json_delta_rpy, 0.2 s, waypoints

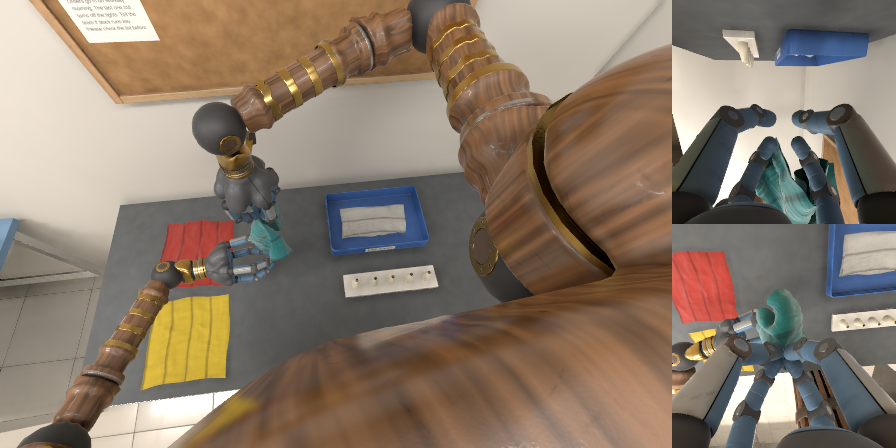R 479 -20 1221, 0 0 -100, -95 -31 0, 5, tips 0 -13 176, 12 0 175, 2 11 175, -11 -3 175. L 455 14 1009, -20 -96 -17, 72 -2 -69, 36, tips 0 28 179, 28 0 179, 0 -28 179, -28 0 179. Base. Head -28 64. Camera 92 -27 1861, 38 -20 -90, -46 -89 0

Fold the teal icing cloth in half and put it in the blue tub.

{"right": {"position": {"x": -0.4, "y": 0.3, "z": 25.8}, "rotation": {"roll": -0.1, "pitch": 0.2, "yaw": 0.1}, "grip": 0.00, "thumb": {"thumb_x": 0.0, "thumb_y": 13.9, "thumb_z": -9.0}, "index": {"index_x": -21.1, "index_y": -0.6, "index_z": -14.2}, "middle": {"middle_x": -2.8, "middle_y": -20.6, "middle_z": -13.7}, "ring": {"ring_x": 20.6, "ring_y": 3.4, "ring_z": -13.9}}, "left": {"position": {"x": 0.1, "y": 2.0, "z": 1.3}, "rotation": {"roll": -4.7, "pitch": 0.8, "yaw": 0.5}, "thumb": {"thumb_x": 0.0, "thumb_y": 0.1, "thumb_z": 0.0}, "index": {"index_x": -0.2, "index_y": 0.0, "index_z": -0.1}, "ring": {"ring_x": -0.2, "ring_y": 0.0, "ring_z": 0.0}}}
